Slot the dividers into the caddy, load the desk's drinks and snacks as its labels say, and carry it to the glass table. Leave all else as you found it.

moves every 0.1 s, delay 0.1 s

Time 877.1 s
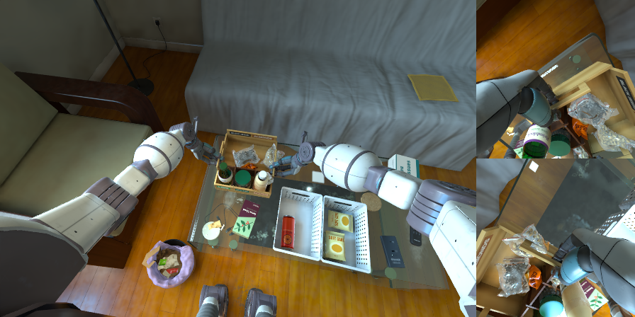C561 R541739374415550515550586491003t521554651i529576654m506579654e613619281 L480740385587546481544411490004t522451652i529427653m506425653e417639292 E508560

Re503500499
hold
hold
hold
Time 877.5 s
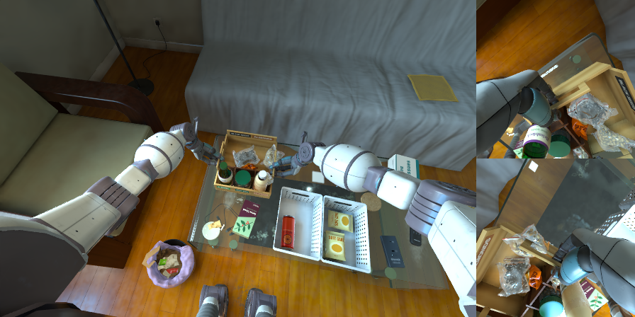C560 R541739374415551515550586491003t521553651i529576654m506578654e613619281 L480741386587546481545411490004t522451652i529427653m505425652e418639293 E508560

hold
hold
hold
hold
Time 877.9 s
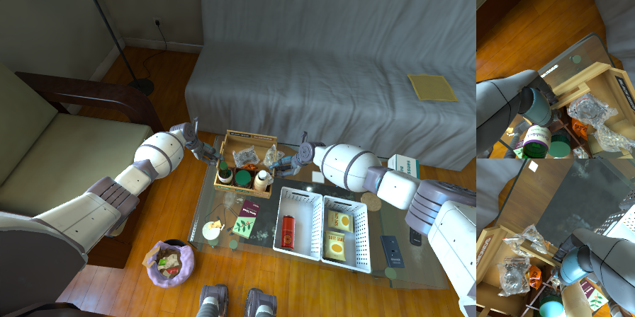C560 R541739374415551515550586491003t521553651i529576654m506578654e613619281 L480741385587546481545411490004t522451652i529427653m505425652e418639293 E508560

hold
hold
hold
hold
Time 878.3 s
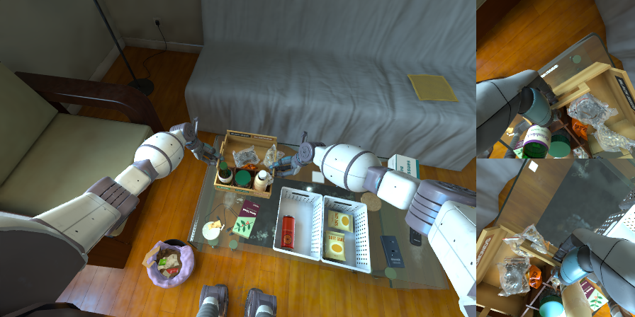C560 R541739374415551515550586491003t521553651i529576654m506578654e613619281 L480741385587546481545411490004t522451652i529427653m505425652e418639292 E508560

hold
Lt503476490m501511496
hold
hold
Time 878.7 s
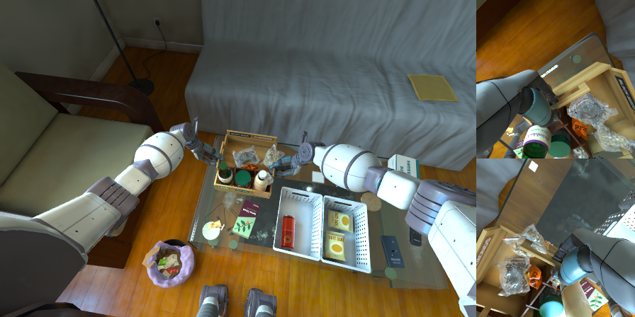C560 R541739374415551515550586491003t521553651i529576654m506578654e613619281 L480741385587546481545411490004t522451652i529427653m505425653e417639293 E508560

hold
hold
hold
hold
